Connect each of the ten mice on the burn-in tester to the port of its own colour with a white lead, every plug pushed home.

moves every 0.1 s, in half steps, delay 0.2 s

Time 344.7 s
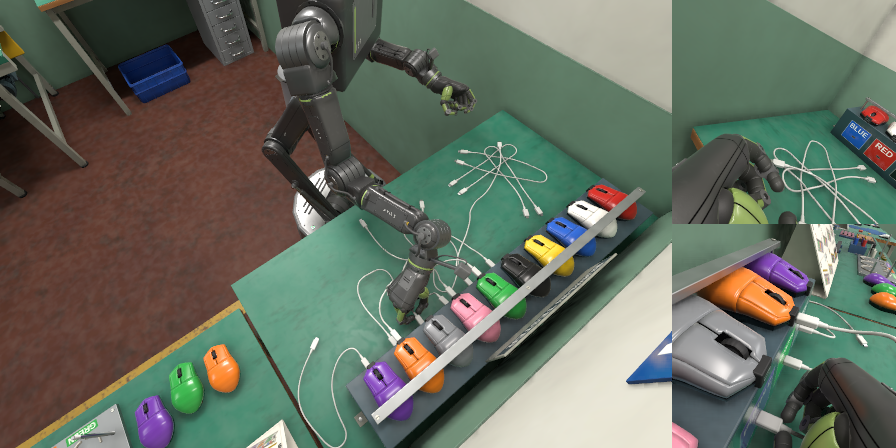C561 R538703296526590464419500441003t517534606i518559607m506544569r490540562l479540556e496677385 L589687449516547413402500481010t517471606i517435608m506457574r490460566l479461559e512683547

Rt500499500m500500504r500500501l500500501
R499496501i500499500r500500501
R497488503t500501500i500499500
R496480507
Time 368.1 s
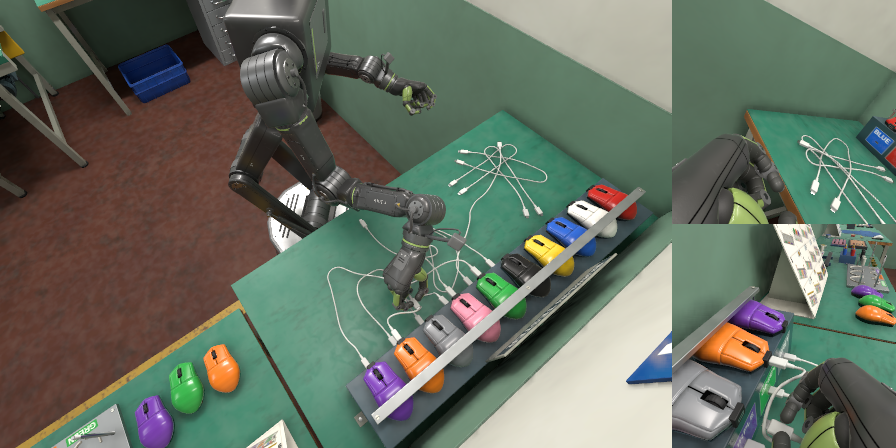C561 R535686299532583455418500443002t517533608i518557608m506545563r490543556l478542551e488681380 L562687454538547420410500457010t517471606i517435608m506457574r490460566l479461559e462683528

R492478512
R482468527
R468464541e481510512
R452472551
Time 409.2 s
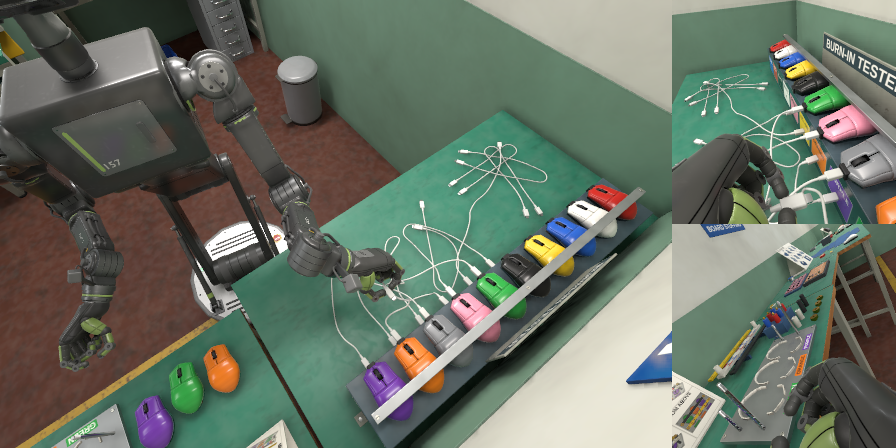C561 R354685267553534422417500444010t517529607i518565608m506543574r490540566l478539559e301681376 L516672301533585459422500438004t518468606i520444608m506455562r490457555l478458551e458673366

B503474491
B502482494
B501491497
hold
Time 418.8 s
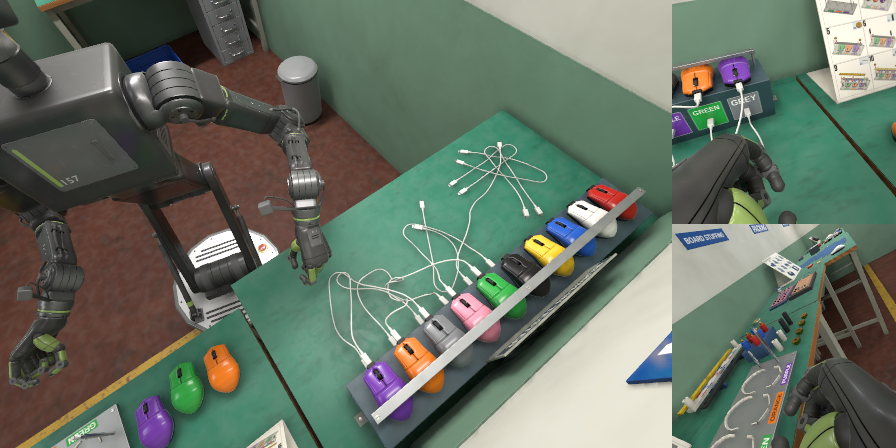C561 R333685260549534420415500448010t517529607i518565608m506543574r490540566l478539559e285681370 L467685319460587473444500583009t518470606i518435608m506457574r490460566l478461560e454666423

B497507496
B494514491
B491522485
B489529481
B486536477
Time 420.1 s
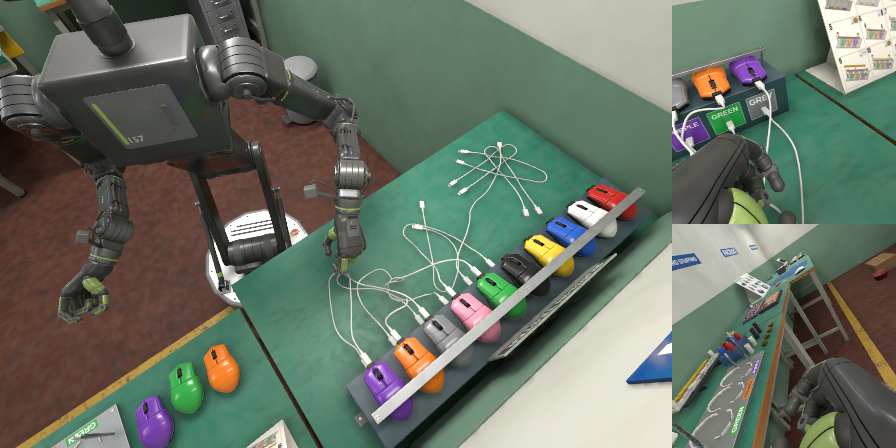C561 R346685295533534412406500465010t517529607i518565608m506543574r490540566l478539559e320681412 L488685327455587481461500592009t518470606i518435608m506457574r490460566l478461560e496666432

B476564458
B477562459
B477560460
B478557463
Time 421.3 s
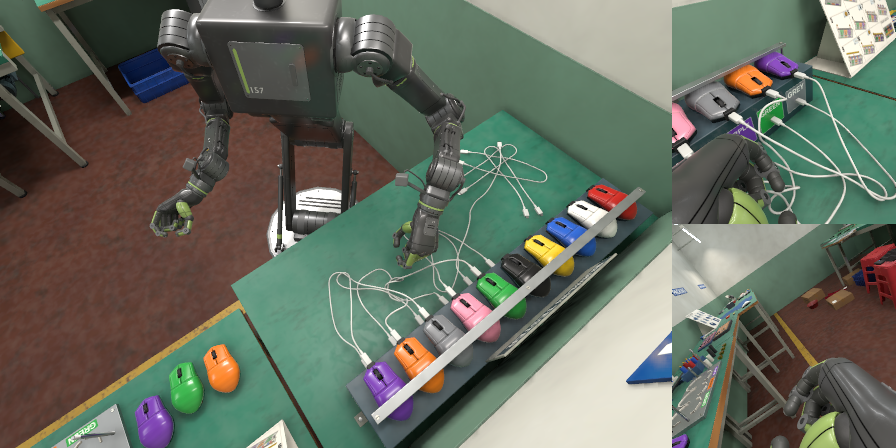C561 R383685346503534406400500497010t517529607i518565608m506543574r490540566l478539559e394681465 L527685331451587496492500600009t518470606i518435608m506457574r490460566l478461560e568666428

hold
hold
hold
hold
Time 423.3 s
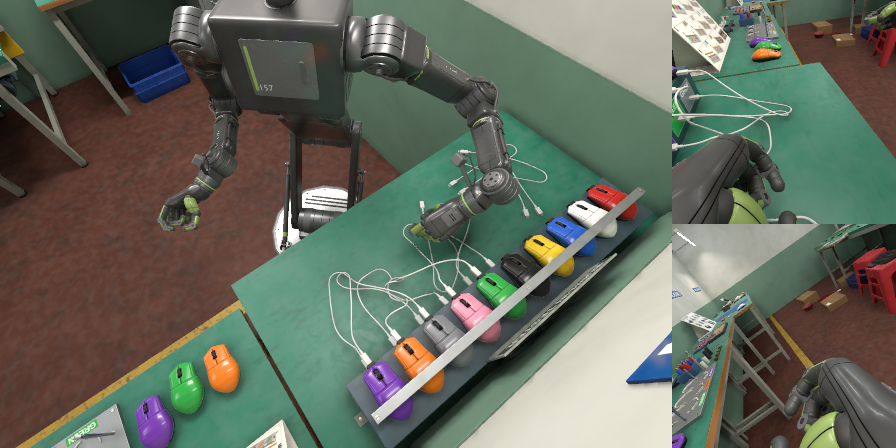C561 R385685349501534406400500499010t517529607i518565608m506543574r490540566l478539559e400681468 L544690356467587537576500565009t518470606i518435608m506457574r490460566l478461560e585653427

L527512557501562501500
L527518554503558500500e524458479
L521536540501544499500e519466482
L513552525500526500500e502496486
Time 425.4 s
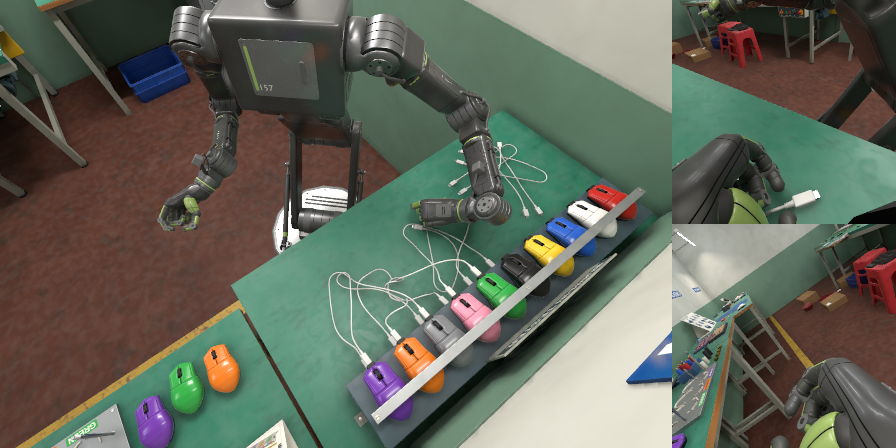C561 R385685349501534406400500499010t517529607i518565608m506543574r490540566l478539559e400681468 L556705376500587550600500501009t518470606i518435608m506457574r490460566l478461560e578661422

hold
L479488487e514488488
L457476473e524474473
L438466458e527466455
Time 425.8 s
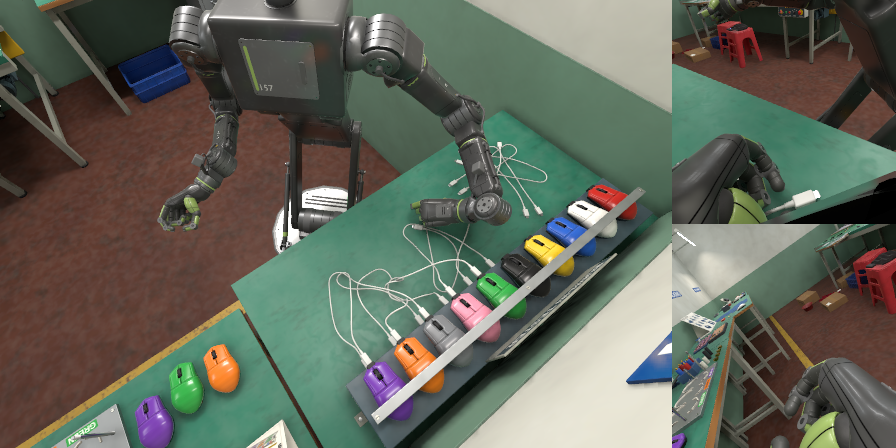C561 R385685349501534406400500499010t517529607i518565608m506543574r490540566l478539559e400681468 L556705376500587550600500500009t518470606i518435608m506457574r490460566l478461560e577663422

L426458447e525462439
L419454444e519462428
L419456444e503480428
L419456444e488494427
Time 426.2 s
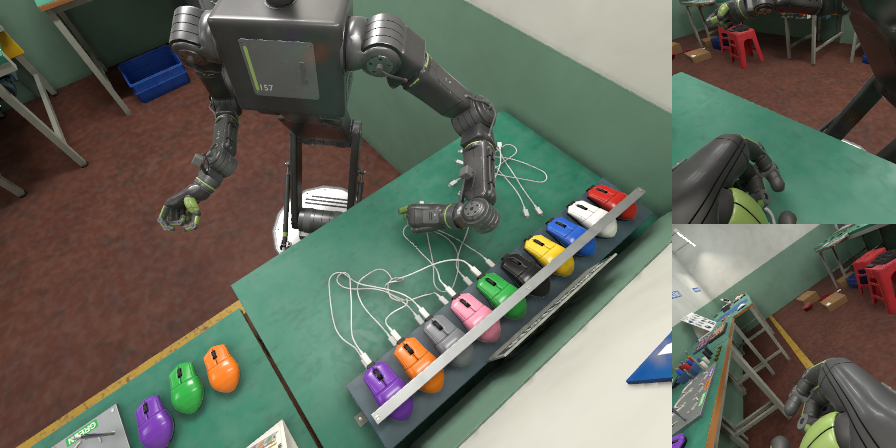C561 R385685349500534406400500500010t517529607i518565608m506543574r490540566l478539559e400681468 L544699367501587550600499500009t518470606i518435608m506457574r490460566l478461560e582656412

L418454445e475502426
L419454446e462512428
L419456446e458508427
L419456446e458498424
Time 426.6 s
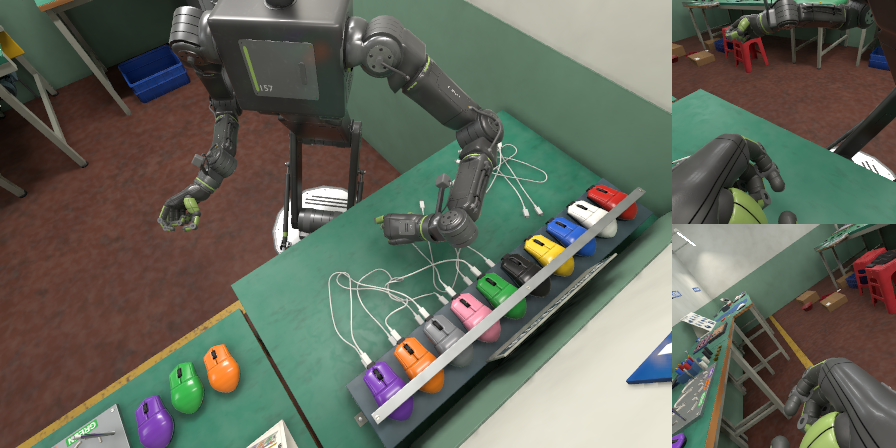C561 R385685348500534406400500500010t517529607i518565608m506543574r490540566l478539559e400681468 L527689355501586550600499500009t518470606i518435608m506457574r490460566l478461560e580654396

L422456446
L435464458
L452470470
L474484484
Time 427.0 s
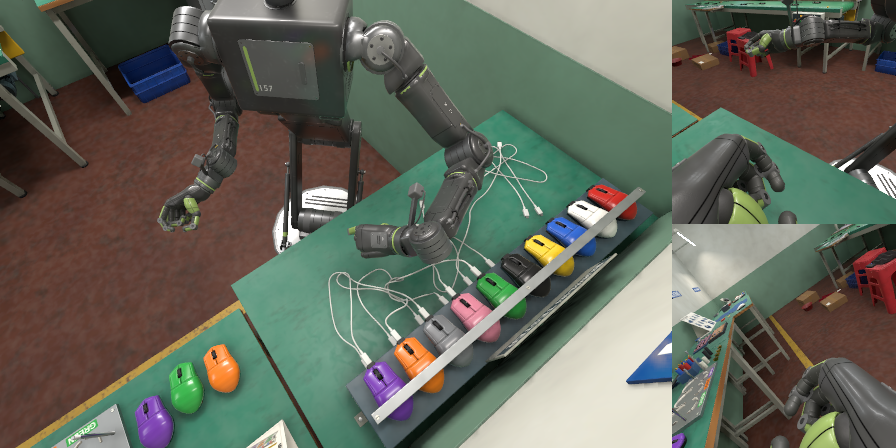C561 R385685348500534406400500500010t517529607i518565608m506543574r490540566l478539559e400681468 L512681345501586550600499500009t518470606i518435608m506457574r490460566l478461560e569655379

hold
hold
hold
hold
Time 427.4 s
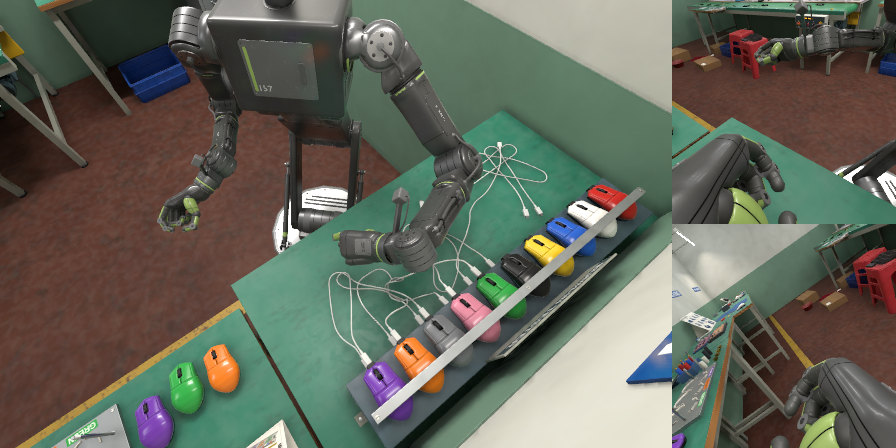C561 R385685348501534406400500499010t517529607i518565608m506543574r490540566l478539559e400681468 L503676339501586550600499500009t518470606i518435608m506457574r490460566l478461560e564655373

hold
hold
L500498503
hold
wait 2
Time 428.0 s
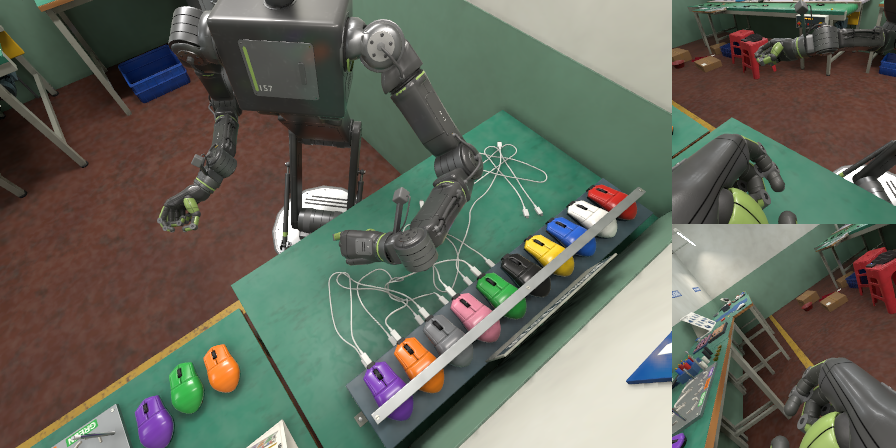C561 R385685348501534406400500499010t517529607i518565608m506543574r490540566l478539559e400681468 L503676339500587550600499500009t518470606i518435608m506457574r490460566l478461560e564655373

B499501503
B498504513
B495508527
B492513541
B490517553
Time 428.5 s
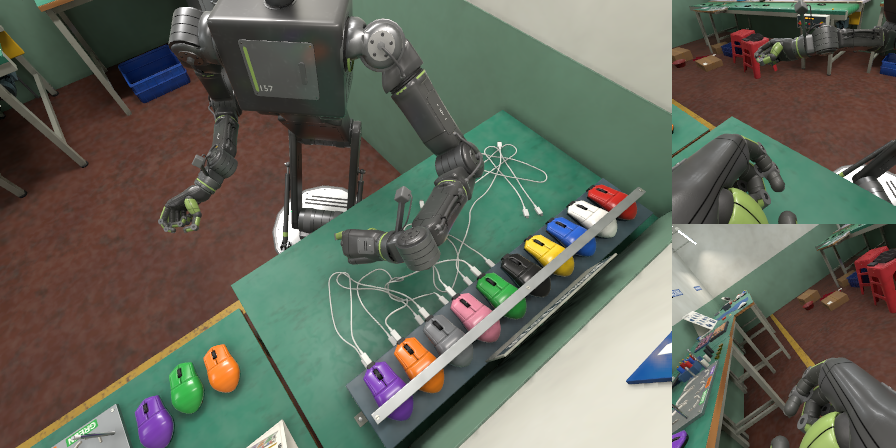C561 R387685347502534406400500498010t517529607i518565608m506543574r490540566l478539559e400681467 L505676340500587550600499502009t518470606i518435608m506457574r490460566l478461560e566655375

B489519562
B487520568
B486522572
L497496503499500501500 B486522572
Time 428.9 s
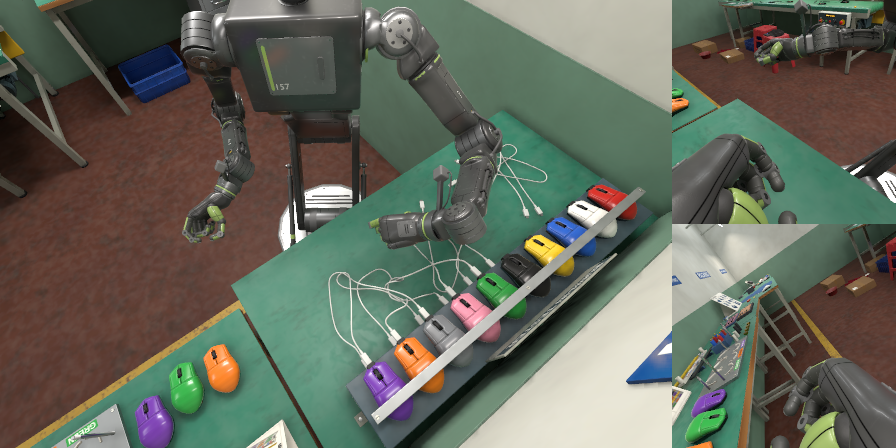C561 R409685339516534407402500483010t517529607i518565608m506543574r490540566l478539559e404681460 L527676350492587549599499517009t518470606i518435608m506457574r490460566l478461560e582655394

B487521570
L497498503500500500500 B488519563
B489516555
B491513544
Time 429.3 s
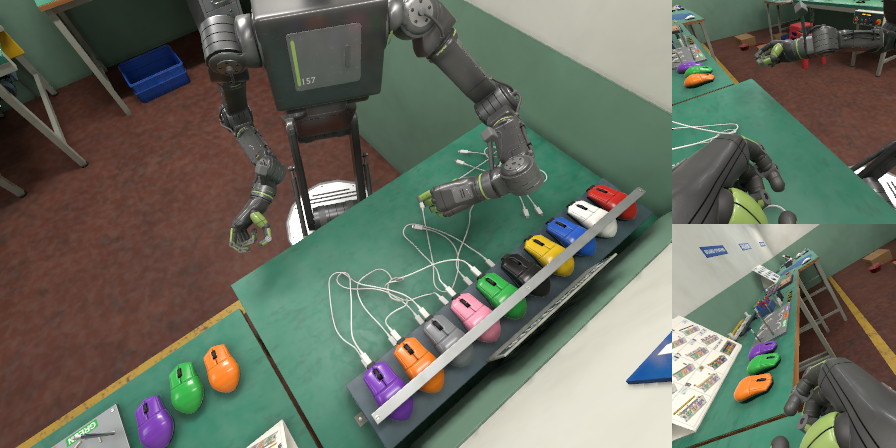C561 R443685334536534413408500462010t517529607i518565608m506543574r490540566l478539559e411681451 L556676370481587546592500538009t518470606i518435608m506457574r490460566l478461560e599655426

B494510531
B497505517
hold
hold
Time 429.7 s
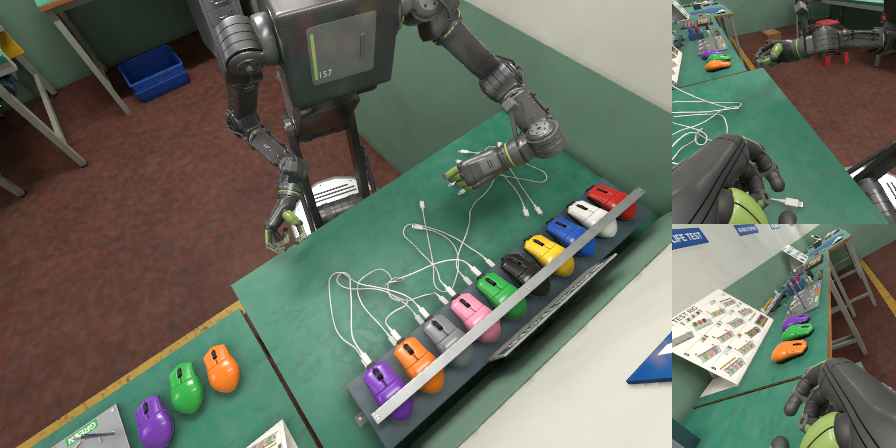C561 R464685335548534419414500449010t517529607i518565608m506543574r490540566l478539559e416681446 L570676387475587543586500551009t518470606i518435608m506457574r490460566l478461560e606655447

hold
hold
hold
hold
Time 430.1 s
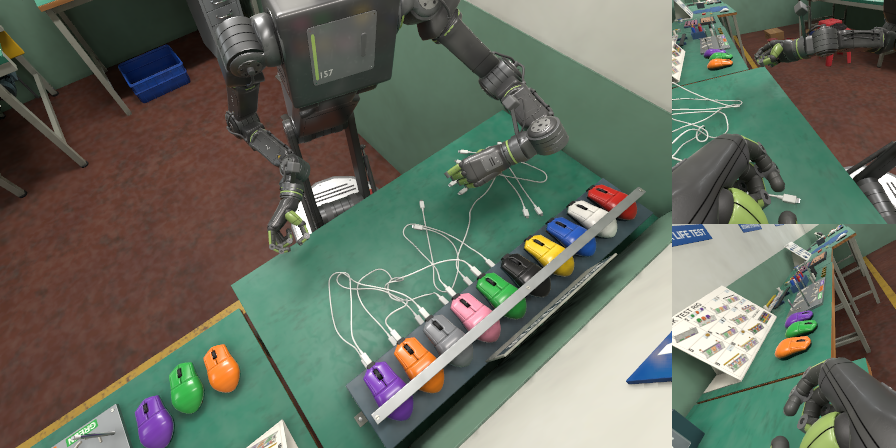C561 R465685335549534420414500448010t517529607i518565608m506543574r490540566l478539559e417681445 L571676387474587543586500552009t518470606i518435608m506457574r490460566l478461560e606655448

hold
hold
L482514490500512500500e495498479
L465532479500526500500e488498454
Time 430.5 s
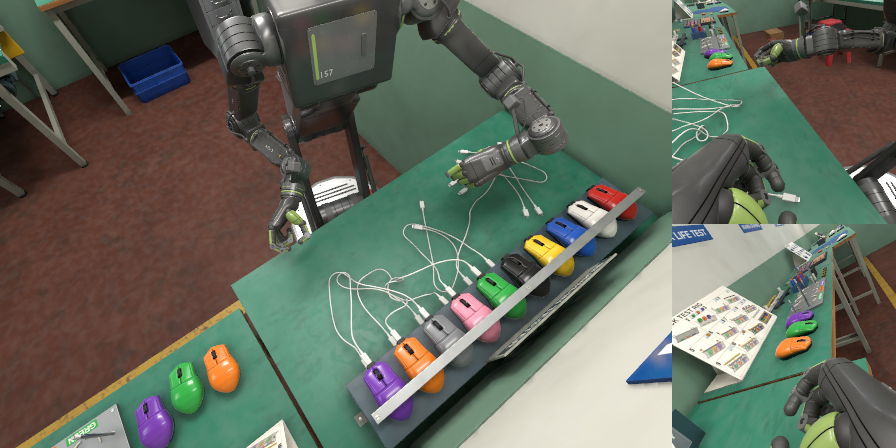C561 R465685335549534420414500448010t517529607i518565608m506543574r490540566l478539559e417681445 L571676387474587543586500552009t518470606i518435608m506457574r490460566l478461560e606655448

L451550467500540500500e476498430
L443562462500546500500e463500416
L444564463499544499500e456502420
L453564471499536499500e460498434
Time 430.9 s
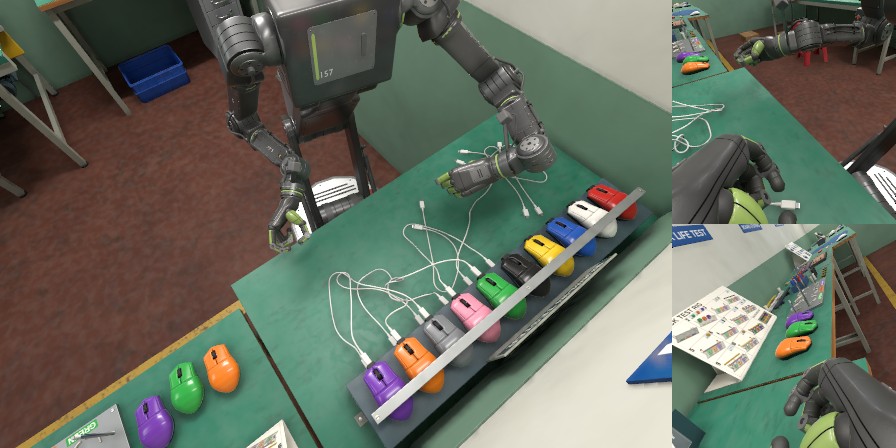C561 R465685335549534420414500448010t517529607i518565608m506543574r490540566l478539559e417681445 L565683383482586547594500535009t518470606i518435608m506457574r490460566l478461560e603655439

L471560485499524499500e469500456
L485556492497512500500
L493546499
L497534503500502500500
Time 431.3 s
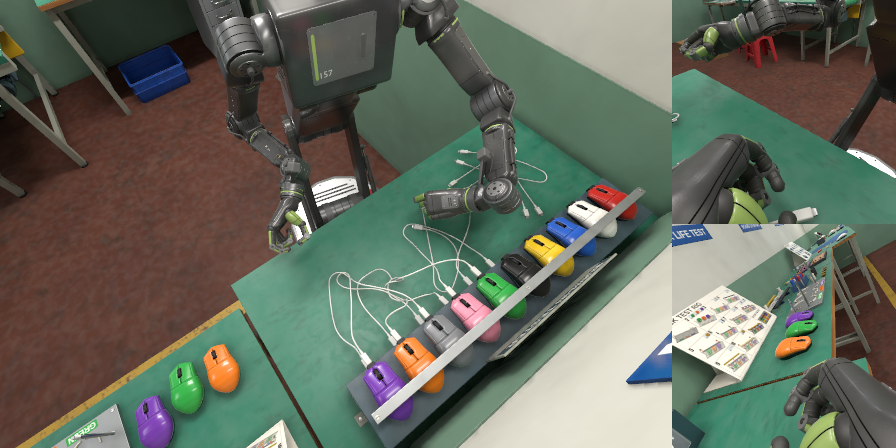C561 R465685335549534420414500448010t517529607i518565608m506543574r490540566l478539559e417681445 L557695377495586550599500510009t518470606i518435608m506457574r490460566l478461560e594655424

L500518503
hold
hold
hold
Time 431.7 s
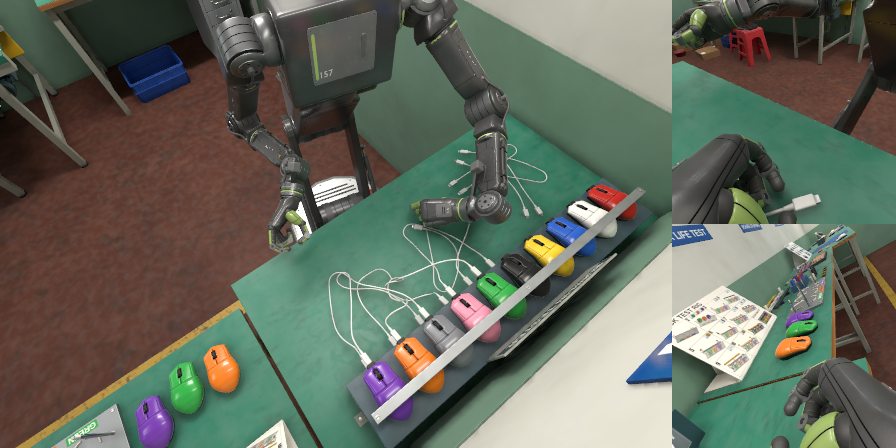C561 R465685335549534420414500448010t517529607i518565608m506543574r490540566l478539559e417681445 L556705376497586550600500506009t518470606i518435608m506457574r490460566l478461560e591657423

hold
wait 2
Le485518505
Le472530507
Le469530505
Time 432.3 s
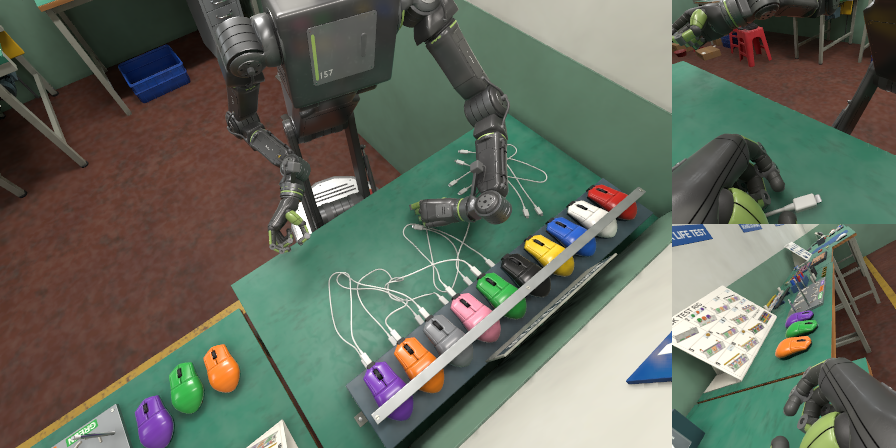C561 R465685335549534420414500448010t517529607i518565608m506543574r490540566l478539559e417681445 L556705376497586550600500506009t518470606i518435608m506457574r490460566l478461560e591657423

Le470526503
Le469524502
Le475518501
hold
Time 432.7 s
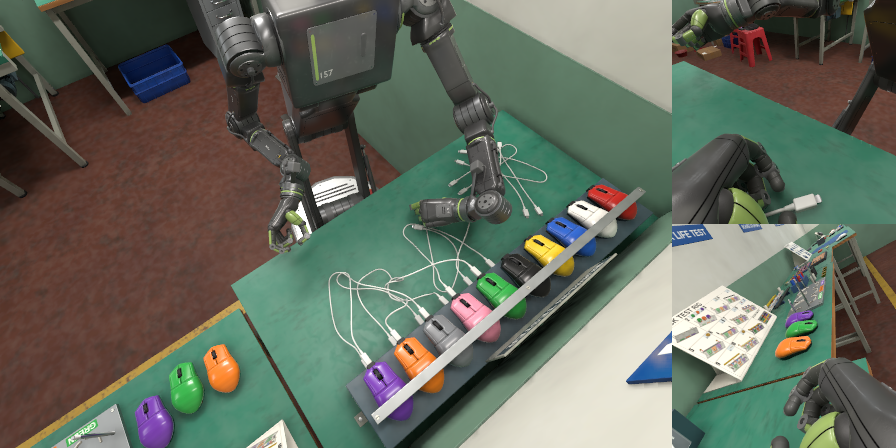C561 R465685335549534420414500448010t517529607i518565608m506543574r490540566l478539559e417681445 L556705376497587550600500506009t518470606i518435608m506457574r490460566l478461560e585663424

hold
hold
L496508510500504500500t499503500i499498500
L491518519500508500500e510498509
L491520519500510500500t500502500e515496508
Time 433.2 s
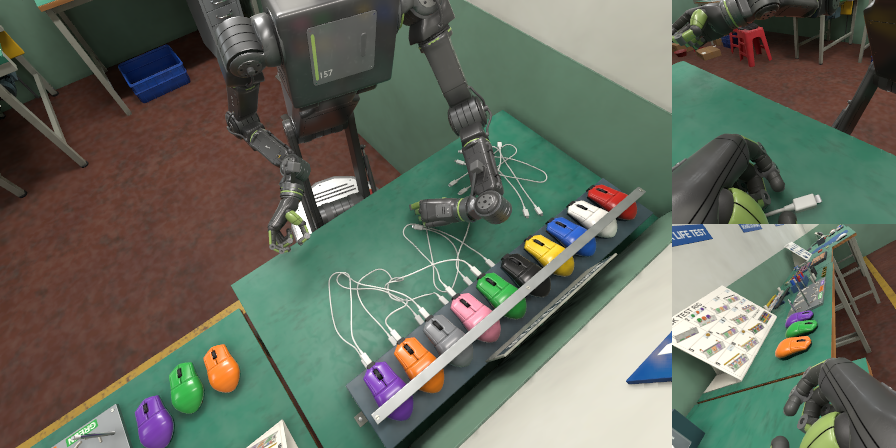C561 R465685335549534420414500448010t517529607i518565608m506543574r490540566l478539559e417681445 L556705376497586550600500506009t518470606i518435608m506457574r490460566l478461560e582666424

L495518514499508499500e509498505
L498520509e504498504
L499518504e504496501
hold
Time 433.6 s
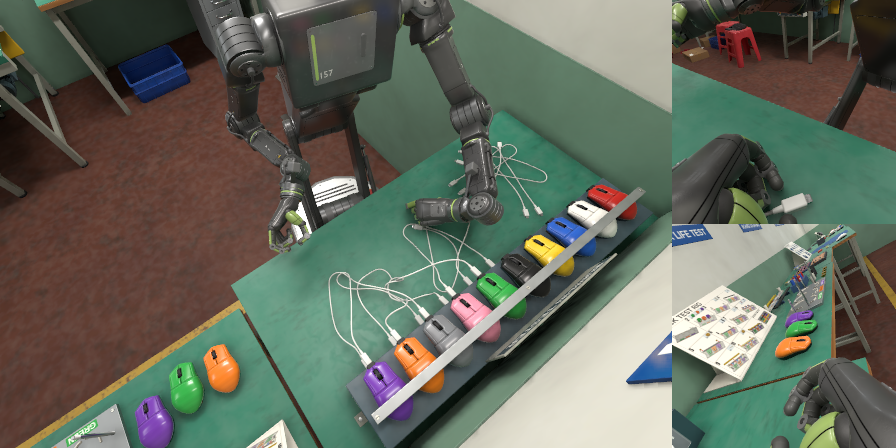C561 R465685335549534420414500448010t517529607i518565608m506543574r490540566l478539559e417682445 L554710379500587550600500500013t517473606i517433608m506457574r490460566l478461560e584665426

hold
Lt500495500i501505500
hold
L500502503
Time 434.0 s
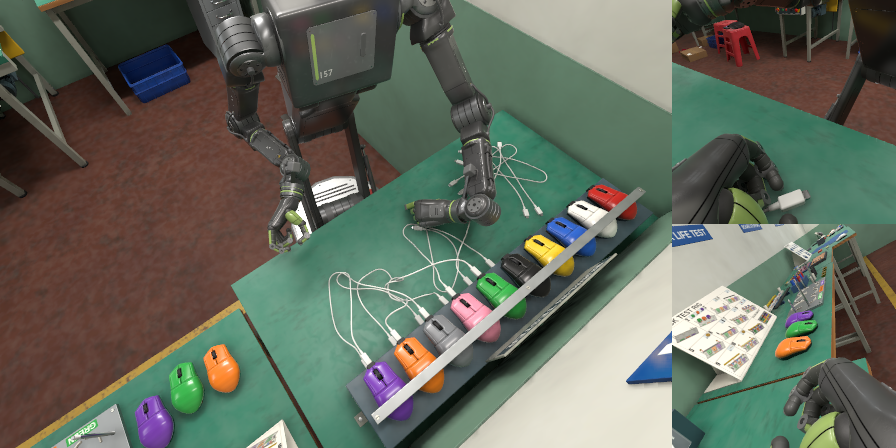C561 R465685335549534420414500448010t517529607i518565608m506543574r490540566l478539559e417681445 L554712380501587550600499500013t518473606i517434607m506457574r490460566l479461560e584665426

L500502503i500504500
Li500504500
Lt499502501i500504501
Lt499504500i500504500
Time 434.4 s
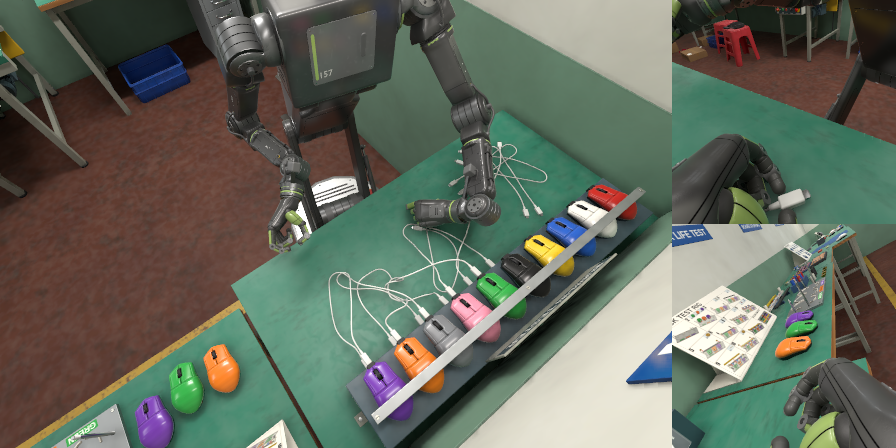C561 R465685335549534420414500448010t517529607i518565608m506543574r490540566l478539559e417681445 L554712380501587550600499500006t518468606i518439607m506457574r490460566l479461560e584665426

Li500504500
Li500505500
hold
Li501504501
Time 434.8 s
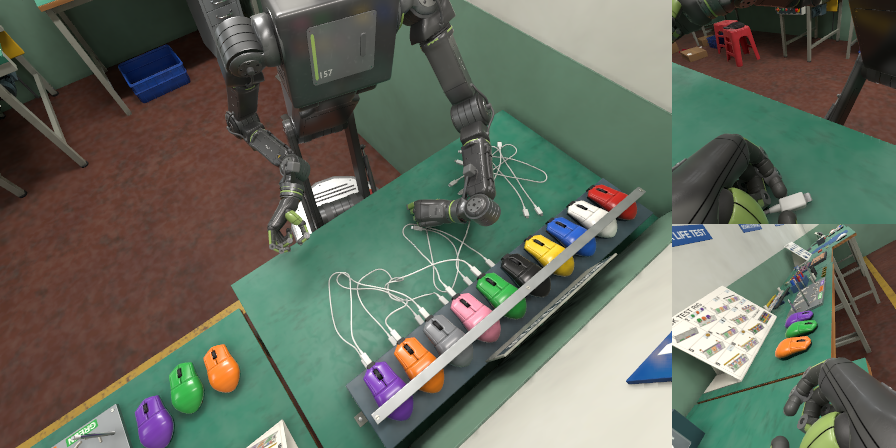C561 R465685335549534420414500448010t517529607i518565608m506543574r490540566l478539559e417681445 L554712380501587550600499500006t518470606i519443607m506457574r490460566l479461560e584665426

Lt500497500i500502499r500500499l500500499
Lt500491498i501507496m500500497r500500497l500500498
Lt501485494i502511492l501500497
Lt501485494i503513492m500500497r500500497
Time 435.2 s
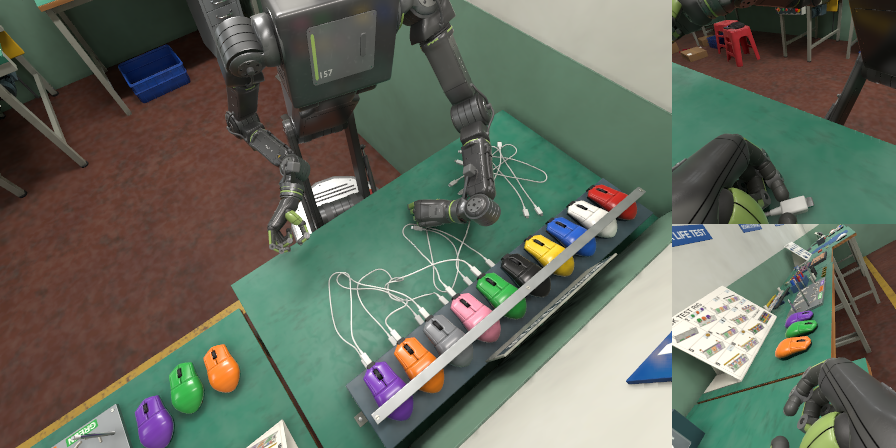C561 R465685335549534420414500448010t517529607i518565608m506543574r490540566l478539559e417681445 L554712380500587550600500500005t518472606i519446608m506457574r490460566l479461560e584665426

Lt501486493i503515491m500500497r500500497l501499497
Lm500500497r500500497
Lt501486492m500500497r500500497l500500498
Li503516490m500500497r500500497l500500498
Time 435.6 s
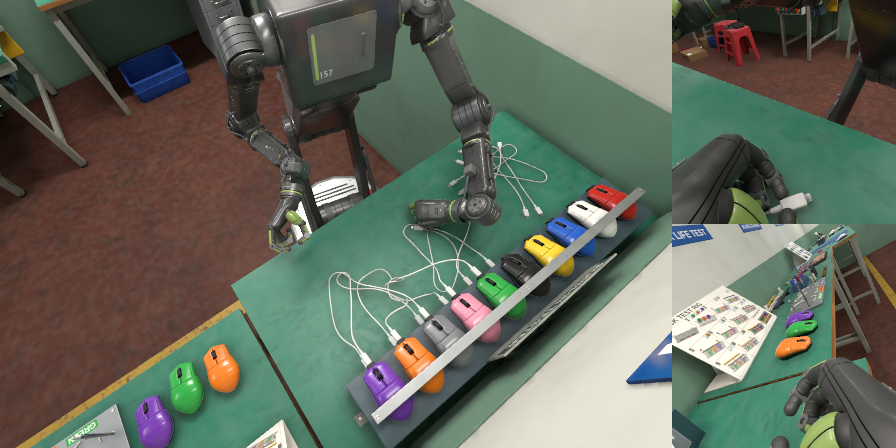C561 R465685335549534420414500448010t517529607i518565608m506543574r490540566l478539559e417681445 L554712380501587550600499500003t518468607i519444608m506456571r490460562l479461557e584665426

L497496503
L497484503m500500497r500499497l500499498e514488499
L506468500500488500500t500487493i503515491m500500497l500499498e535478509
L520456496500468500500t500492495i502511494e551476527
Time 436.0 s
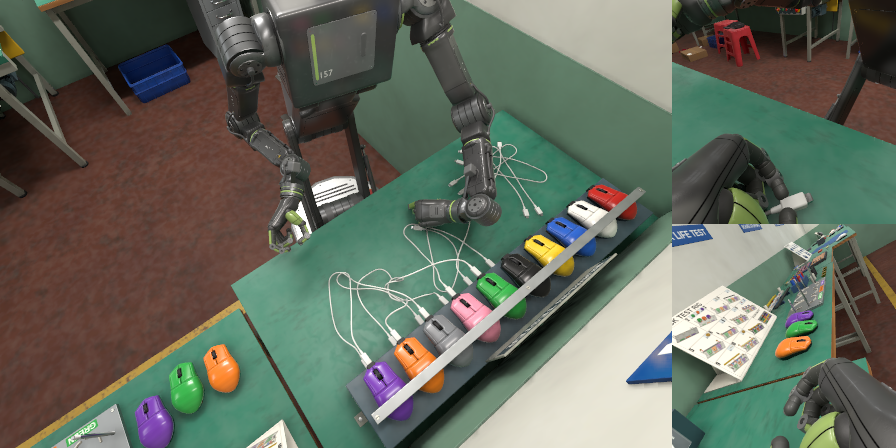C561 R465685335549534420414500448010t517529607i518565608m506543574r490540566l478539559e417681445 L554711380501587550600499500002t519467607i519444609m506456567r491460559l479460554e584665426

L530460497501450501500t500494496i502510495m500499498r499499499l500499498e551486548
L535470497500440503500t500493495
L537478498500436500500t500493496i502511494m500499499r499499499
L537480498500434500500r500498499
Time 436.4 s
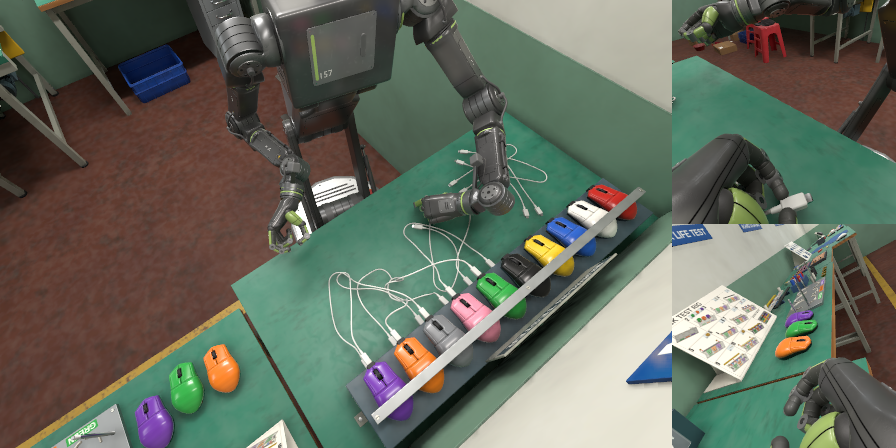C561 R465685335549534420414500448010t517529607i518565608m506543574r490540566l478539559e417681445 L557704379490587549598499521002t518467607i519444610m506456564r490459557l479459552e594661431

L537482498500434500500t500494496i501510494e521508578
L537482498500436500500
L534482498500436500500
L534482498500436500500
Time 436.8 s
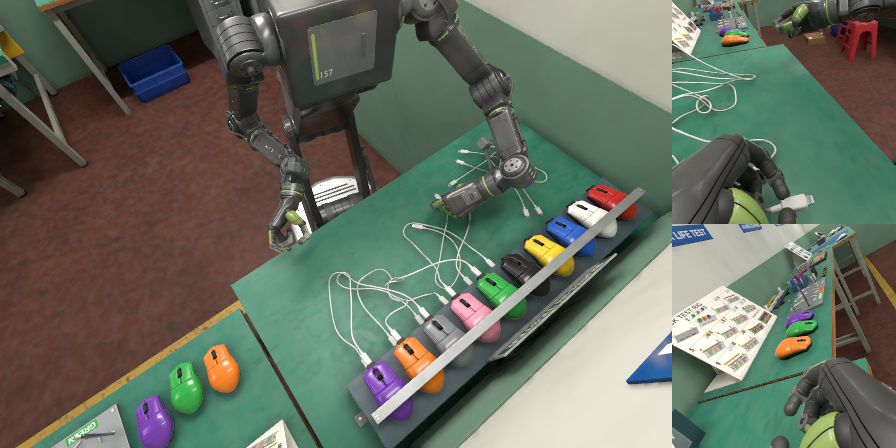C561 R465685335549534420414500448010t517529607i518565608m506543574r490540566l478539559e417681445 L565700378467586538576500565003t518467607i519444610m506455563r490457556l478458551e600661448

L534482498500436500500
L534482498500436500500
L534482498499436501500t500493496i502511494
L532482497499436501500t500494496i502510494
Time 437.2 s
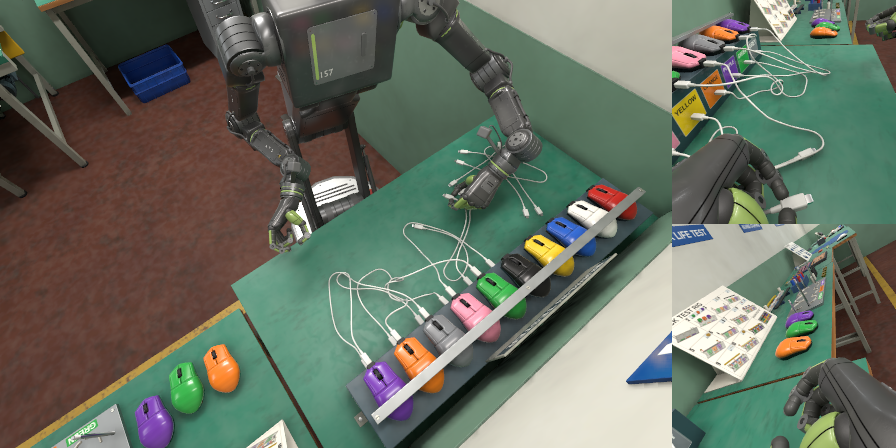C561 R465685335549534420414500448010t517529607i518565608m506543574r490540566l478539559e417681445 L572696376453586518536500593003t518467607i518444610m506455563r490457556l478458551e604660464

L532484497500434500500
L531488498500434500500t501493496i502511494
L530492497500436500500t501491495i503512493
L528496496501436501500t501490494i503513492
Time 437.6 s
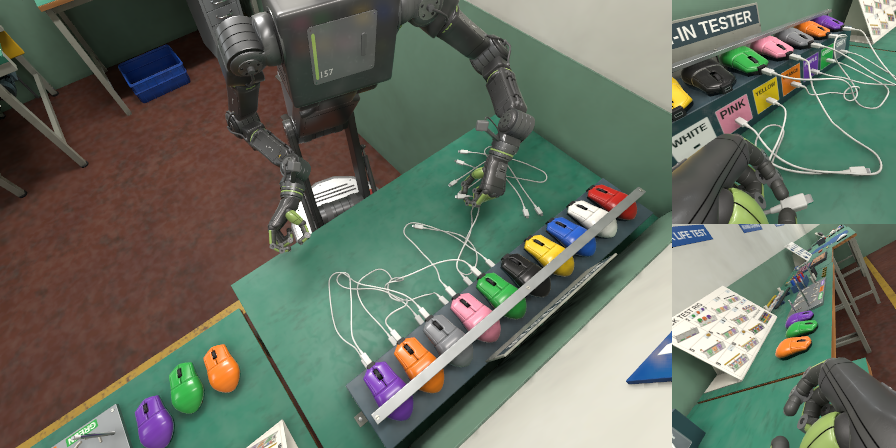C561 R465685335549534420414500448010t517529607i518565608m506543574r490540566l478539559e417681445 L580693375450586493487500599003t518467607i518444610m506455563r490457556l478458551e605657478

L528500496501436501500t501488493i503514490
L531502495500434500500t501487493i503516490
L531504495500434500500t501486492i504517489
L531506495500434500500
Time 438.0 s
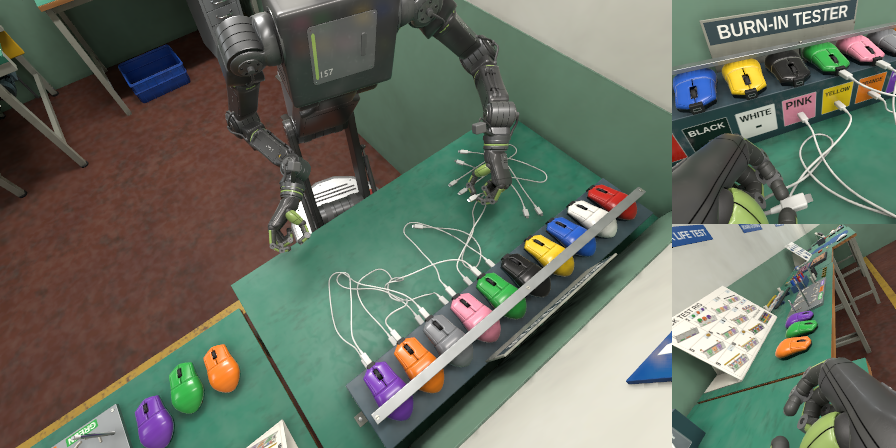C561 R465685335549534420414500448010t517529607i518565608m506543574r490540566l478539559e417681445 L586692373456586473447500585003t518467607i518444610m506455563r490457556l478458551e598663484

L531506495501434499500
L529506494501434499500
L528506493500434500500
L529506491500434500500
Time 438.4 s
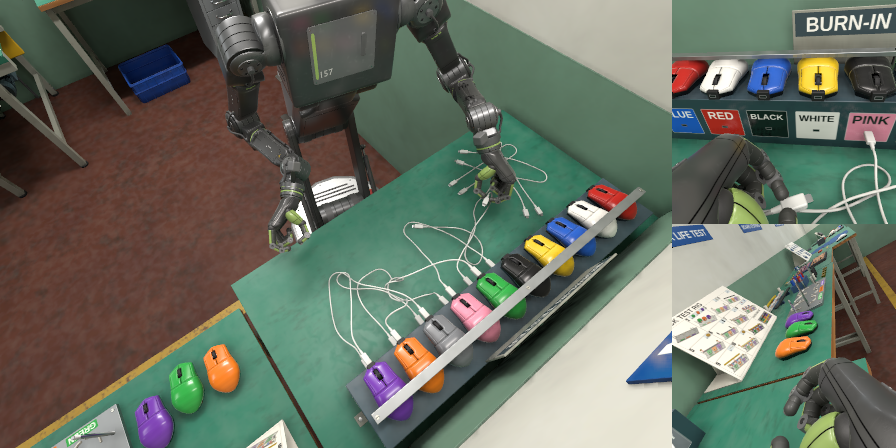C561 R465685335549534420414500448010t517529607i518565608m506543574r490540566l478539559e417681445 L595693372477585453410500544003t518467608i518444610m506455563r490457556l478458551e583676480

L529506491501436499500
L528506490501436499500e453516420
L528508490503434500500e474506418
L530510487500434500500e497494417
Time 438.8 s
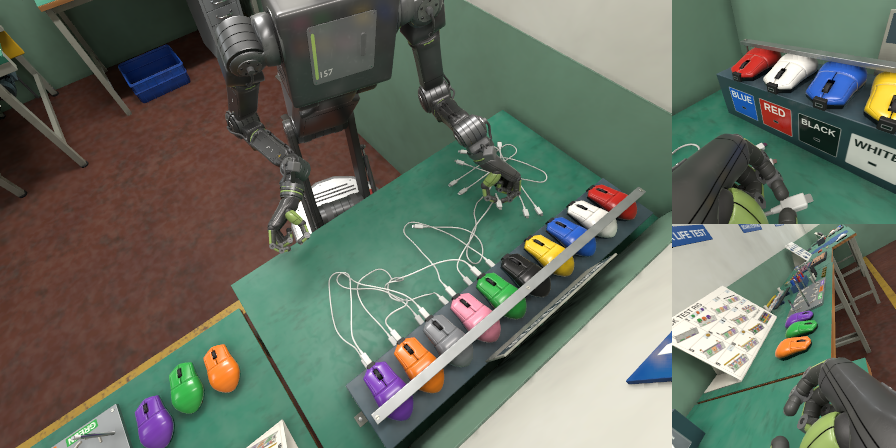C561 R465685335549534420414500448010t517529607i518565608m506543574r490540566l478539559e417681445 L603694371503584447400500496003t518467608i518444610m506455563r490457556l478458551e568684466

L534516480500444500500t501487492i503516489e509486424
L538528470500460500500t501488493i503515490e506484433
L535532467500476500500t500493495i502511493m500500499
L524528473
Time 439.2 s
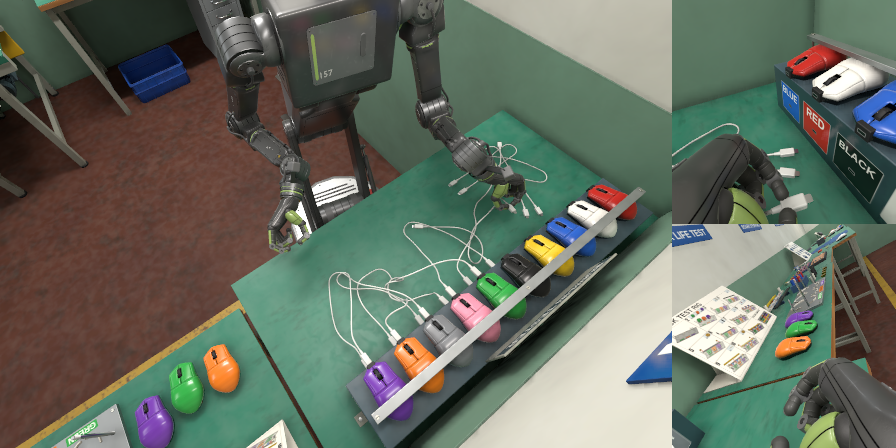C561 R465685335549534420414500448010t517529607i518565608m506543574r490540566l478539559e417681445 L610696368524584452411500454003t518467608i518444610m506455563r490457556l478458551e566684449

L512516484t501491495i502512493
L503506494500500500500t500493495i502511493
L500500500t500494496i502510494
hold
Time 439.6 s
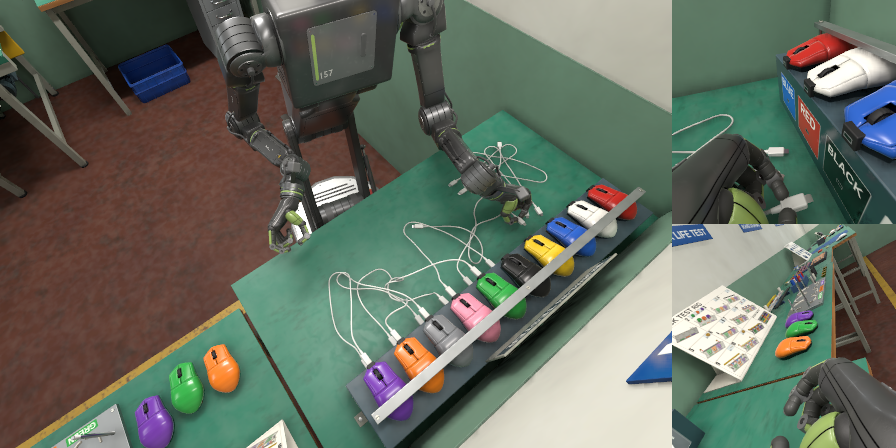C561 R465685335549534420414500448010t517529607i518565608m506543574r490540566l478539559e417681445 L617703362531585457419500441003t518467608i518444610m507455562r490457556l478458551e566681441

hold
hold
L511496491501500496500
L523494480503498494500
L523496478503498497500
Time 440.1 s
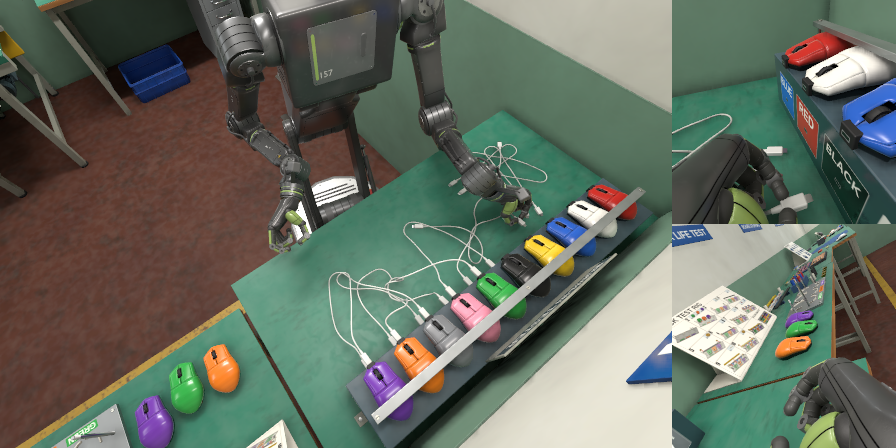C561 R465685335549534420414500448010t517529607i518565608m506543574r490540566l478539559e417681445 L617703361531585457419500441003t518467608i518444610m507455562r490457556l478458551e566681441

L516498482501500499500
L508498488e514492491
L505498494e517492496
L504498496e515492498
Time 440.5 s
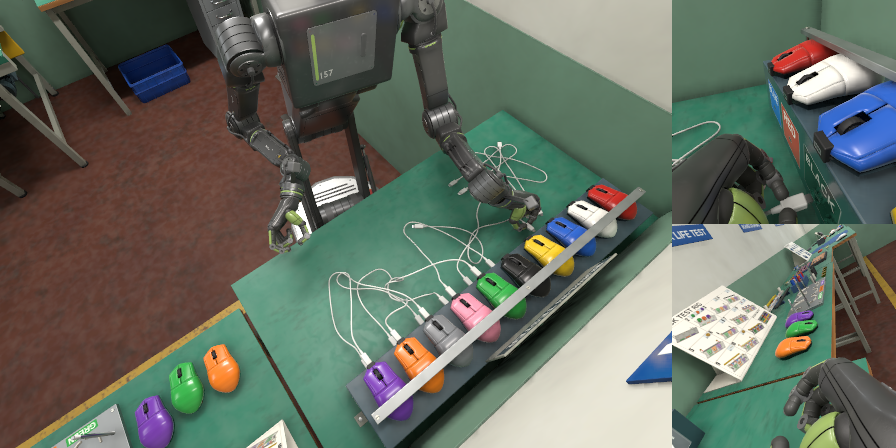C561 R465685335549534420414500448010t517529607i518565608m506543574r490540566l478539559e417681445 L622702357534585458419503441003t518467608i518444610m507455562r490457556l478458551e568679436

L504498496e514492496
L504498496t500493496i502511493m500500501e510494498
Lt501491495i503512492
Lt501490494i503513491
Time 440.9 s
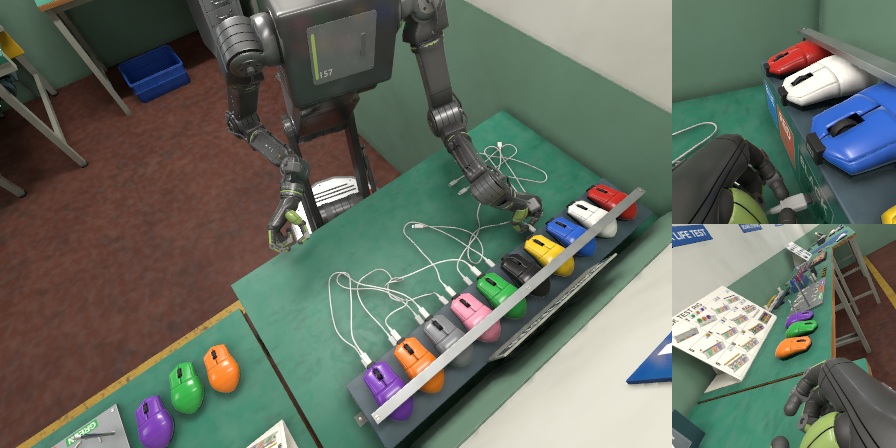C561 R465685335549534420414500448010t517529607i518565608m506543574r490540566l478539559e417681445 L623703356534585459420503441003t518467607i518444610m507455562r490457556l478458551e571677435

Lt501489493i503515490
L500496497500500500500t502484491i504518487l500500501
L501496496503496503500t503476484i506525479m500500501r500500501
L500496494506492505500t504471479i507529473
L501496493506488503500t505470478i507529472
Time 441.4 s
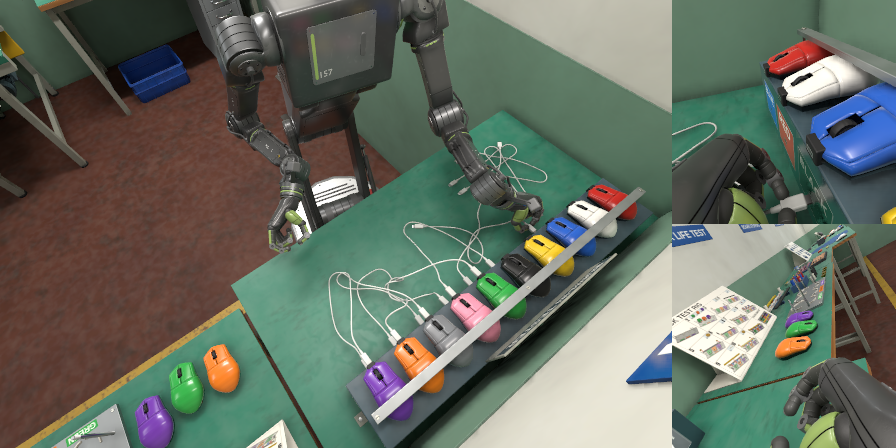C561 R465685335549534420414500448010t517529607i518565608m506543574r490540566l478539559e417681445 L623702356534585459420503441003t518467607i519444610m506455563r490457556l478458551e572677435

L504496487503484500500m500500499r500500499
L506496484500484500500i508530472
L509496481500488500500
L510496482499492499500
